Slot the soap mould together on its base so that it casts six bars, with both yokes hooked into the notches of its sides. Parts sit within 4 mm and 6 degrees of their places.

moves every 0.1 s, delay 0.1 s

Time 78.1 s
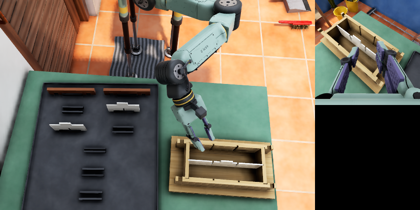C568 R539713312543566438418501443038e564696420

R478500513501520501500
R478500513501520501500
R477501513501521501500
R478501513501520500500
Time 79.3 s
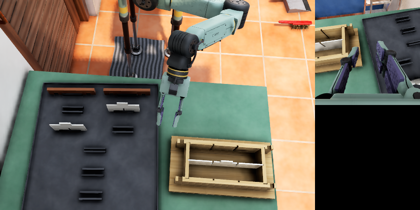C568 R510715330479569430404501529038e576714433

R478504514501520500500
R478505513501520500500
R478505514501520500500
R479505514501520500500
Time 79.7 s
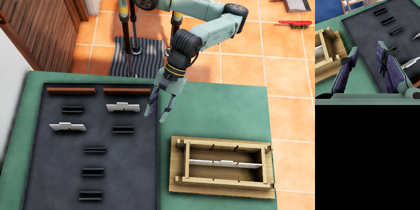C568 R500717336461570440417501556038e576720431

R479505514501520500500
R479506513501520500500
R480506513501520500500
R480506513500520500500
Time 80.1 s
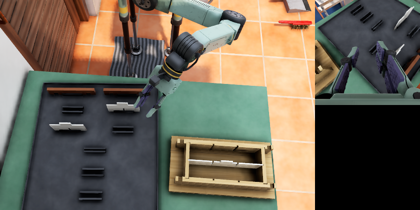C568 R493718341447570452433500575038e575724428

R480506514500520500500
R480506513501520499500
R481507513501520499500
R481507512501520499500
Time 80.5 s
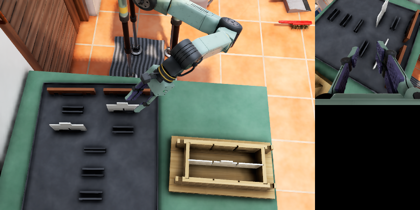C568 R483721347435571472461501592038e570729421

R483507512501519500500
R485506511500519499500
R489506508500517499500
R492505506500514499500
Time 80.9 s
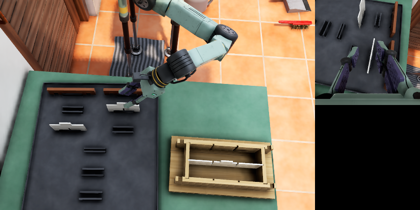C568 R477724352431571489484500599038e567731417

R495505504501511500500
hold
R499501500500502500500
hold
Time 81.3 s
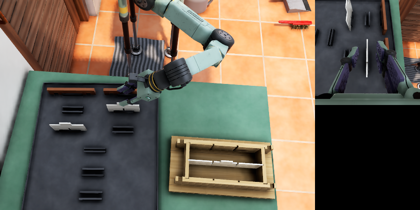C568 R475726353430572500500500600038e564732413

hold
hold
hold
Re506486506
Re512470513
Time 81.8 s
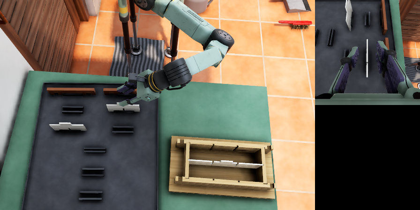C568 R475725353430572500500500600038e564732413

hold
Re511459518
Re511450522
Re506449520
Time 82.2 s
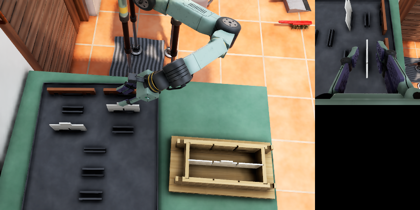C568 R475726353431572500500500600038e568720418

Re501458516
Re498458515
Re495458515
Re492459514
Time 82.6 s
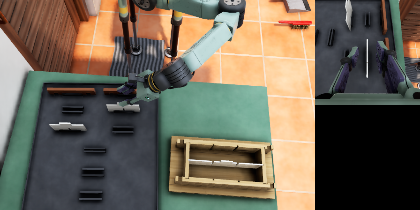C568 R475725353430572500500500600038e568696427

Re489461512
Re489466510
hold
hold
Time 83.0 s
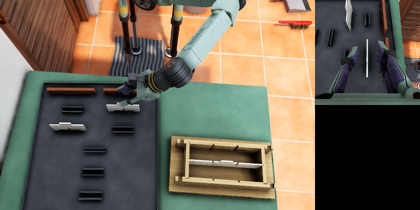C568 R475725353430572500500500600038e565683430

hold
R500513500e505514496
R500527500e510529492
R500533500e512535492
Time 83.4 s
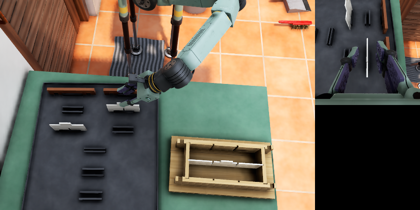C568 R475731353431572500500500600038e567689429

R500529500e508526494
R500522500
R500515500
R500508500
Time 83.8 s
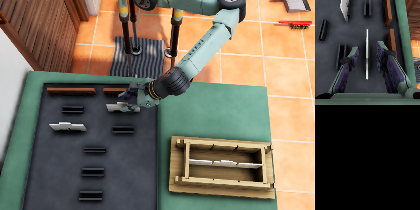C568 R475740353430572500500500600038e569696428

hold
hold
R501500500
hold
hold
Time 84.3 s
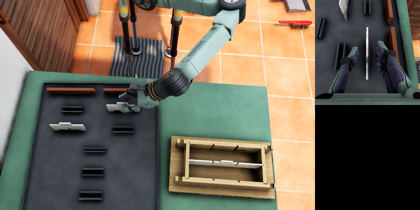C568 R475741353430572500500500600038e569697428

R500500500500500500462
hold
hold
hold
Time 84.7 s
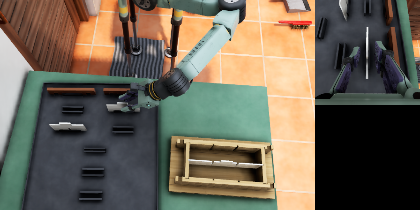C568 R475741353430572500500500600028e569697428

hold
hold
hold
hold
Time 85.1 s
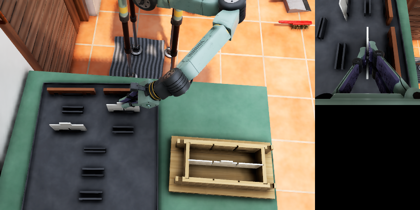C568 R475741353430572500500500600004e569697428

hold
hold
hold
hold
R501487499500498500500
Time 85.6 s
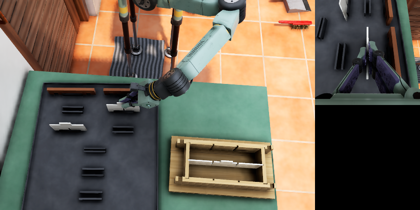C568 R475741353430572500500500600003e569697428

R505475497500495500500
R517471491500489499500e502489512
R530475483500484499500e507495518
R540478478500481500500e508496520
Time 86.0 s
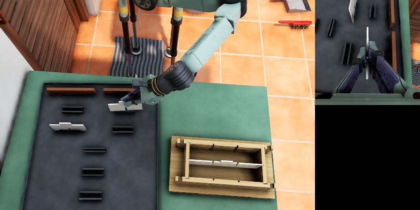C568 R480732351432573492489500599003e570694430

R543480476500480500500e508500517
R547480474501479499500e506498515
R548481474501480499500e503494513
R547482474500481499500e502497509
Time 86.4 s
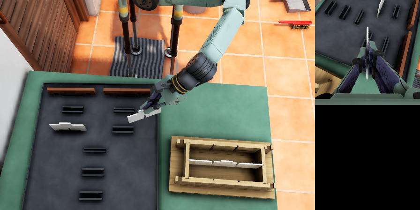C568 R498724341437573474462499592003e573693437

R548482474500481499500e501497507
R548484474500481499500e500496505
R549485474500480499500e500499501
R550485474500480499500e499498499
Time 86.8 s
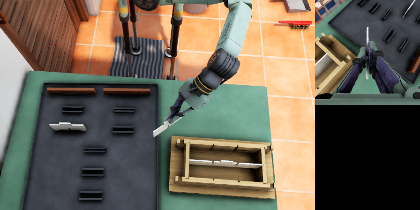C568 R520716328448574457436499576003e573691440

R551486473500480499500e498500495
R550487473500480499500e497500491
R550489473501480499500
R550490473500480499500
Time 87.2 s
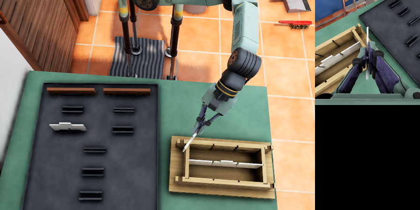C568 R539711319460575446419499559003e572692438

R550491473500480499500e493499486
R548494474500480499500e492500484
R546499475501480499500e490498483
R540503479500481499500
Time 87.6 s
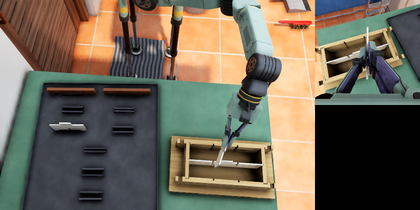C568 R560708308477576439406499533003e569691432

R532507482500483499500
R523513487500486499500
R514517492500489499500
R506514496500494500500
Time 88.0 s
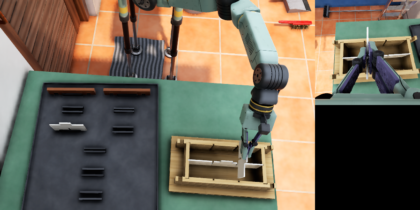C568 R572712301493576435400499510003e566690427

R502508499
R499503500
hold
hold
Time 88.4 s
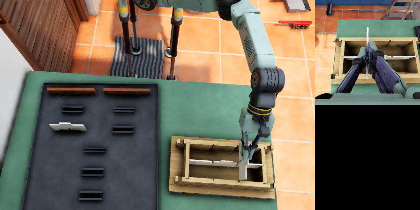C568 R573715301494576435400499508003e567691427

hold
R499504499500499499500
R499508499
R499509499500499499500
R500508500
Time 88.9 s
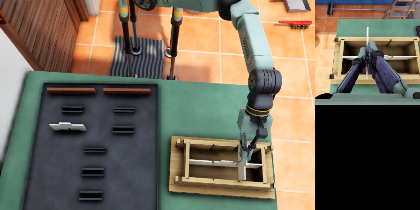C568 R573717301496576436400500507003e567691428

R500506498
R501504497
R500504498499500500500
R499505501497500500500
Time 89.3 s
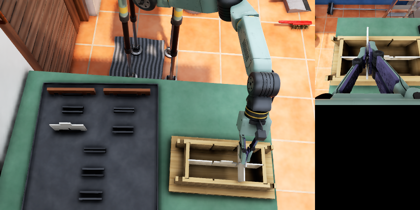C568 R573719300496576435400500507003e567692427

R500507503496500500500
R501508504497500500500
R500506502498500500500
R500503501
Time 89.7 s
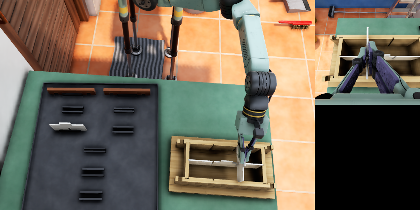C568 R573722301496573432400501506003e570693432

hold
hold
R500506501499500500500
R500511502498500500500
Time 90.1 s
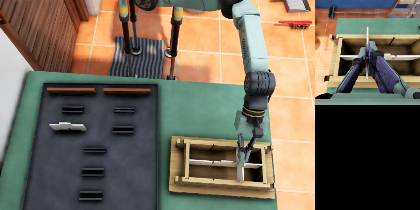C568 R573722301496573432400501506003e570693432

R500513502
R501510501
R500509500
R500509500
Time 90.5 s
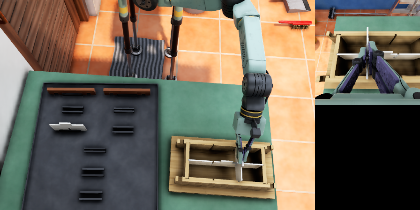C568 R573728302496572430400501507003e572696434

hold
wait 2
R500500500
R500501500
R500507500
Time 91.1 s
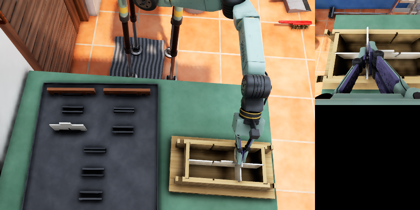C568 R573729302496572430400501506003e572696434

R500512500
R500513500
R500510500
R500508501
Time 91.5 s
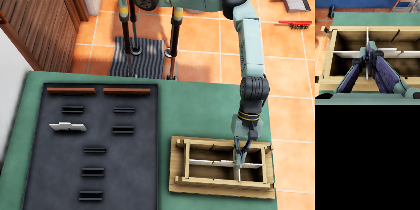C568 R573733301496572430400501506003e573698434

R500506500
R500503500
hold
hold
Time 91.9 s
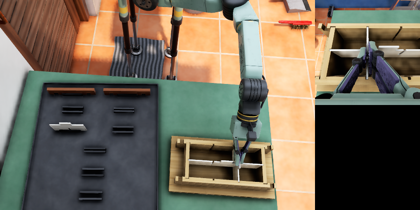C568 R573735302496572430400501506003e573699434

R500501500500500500510
R500501500500500500509
hold
hold
hold
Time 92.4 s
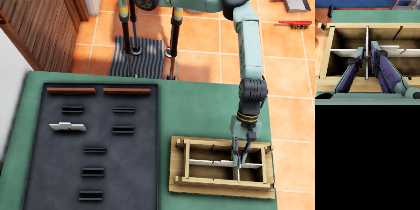C568 R573736302496572430400501506015e573699434

hold
R500497500
R499485500500501500500
R496471501500503500500
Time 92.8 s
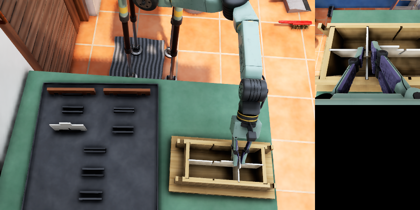C568 R573735302496572430400501507015e573698434

R483464504500508500500
R467465506499513500500
R453475508499516501500
R448484510499517501500
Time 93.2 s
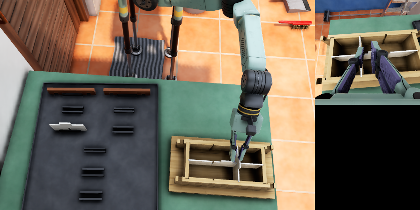C568 R563721303487571431402501520015e572695435

R445490511499517501500
R445493511498516501500
R444496511499516501500
R445497511499515501500
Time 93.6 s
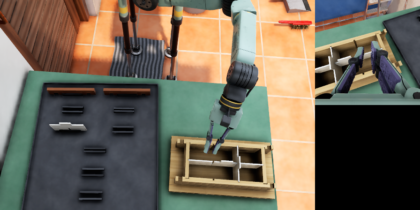C568 R543717307472570434408501539015e573695435

R444498511499515501500
R445500512499515501500
R444501512500515501500
R443502512500515501500
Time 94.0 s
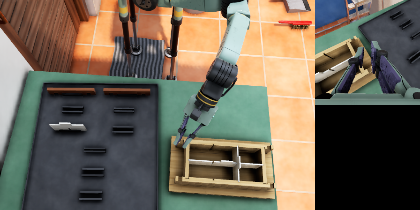C568 R518716313457568441420501560015e572697431

R444502511499515501500
R445502511499515501500
R444503512499515501500
R445504511500514501500
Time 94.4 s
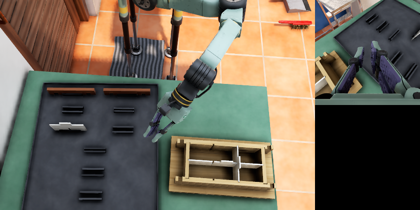C568 R497717317446568450432501574015e569699426

R445504512500514502500e487505478
R445504512499515502500e485505477
R446505512499515501500
R445506511500515501500
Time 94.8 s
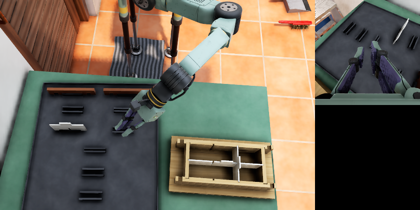C568 R474718322436566462449501586015e564701417

R444506512500515502500
R445507512500515502500
R446507512499516501500
R447508511499516501500
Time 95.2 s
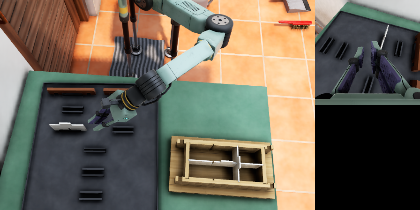C568 R449721328427565478471500596015e552706403

R450508511500515502500
R455508510500515502500
R467507508500513501500
R478506505500510501500
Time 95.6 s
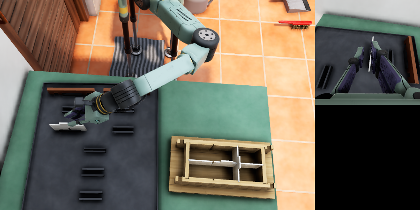C568 R429725332423563495493500600015e540711393

R490504502500505501500
hold
hold
hold
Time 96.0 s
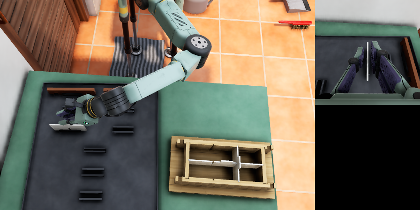C568 R425726333422563500500500600015e537713391

R501513500500500500515
R501526501
R500532501
R500527500
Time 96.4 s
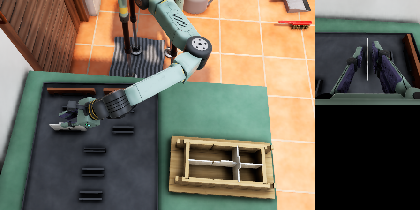C568 R425734333422563500500500600028e539717392

R500523500
R501516500
R501509500
hold
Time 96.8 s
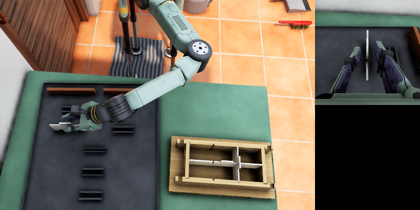C568 R426741333422563500500500600030e540721392

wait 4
R499499499
hold
hold
hold
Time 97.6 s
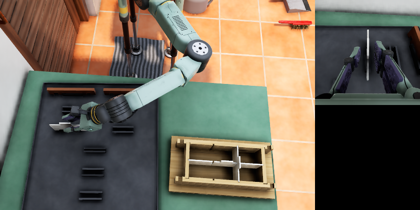C568 R425741333422563500500500600030e539721392

R500500500500500500470
hold
hold
hold
hold
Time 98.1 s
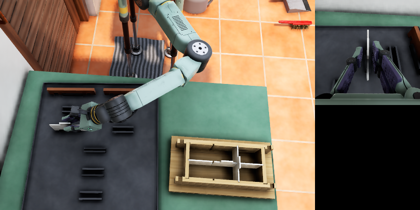C568 R425741333422563500500500600017e539721392

hold
hold
hold
hold
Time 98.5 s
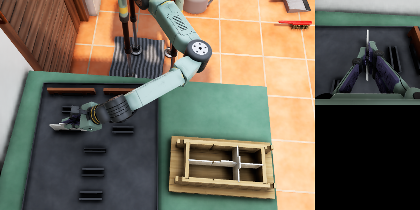C568 R425741333422563500500500600004e539721392

hold
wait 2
R502486500500499500500
R506471499500496500500
R521466495500489499500
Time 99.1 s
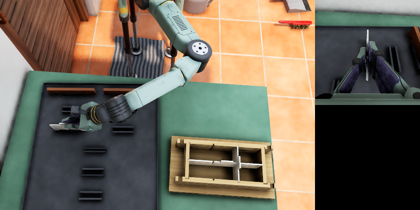C568 R426738333422563499499500600003e540718392

R537471491500484499500e528473522
R549477488500481499500
R553482487500481499500
R554486486500482499500
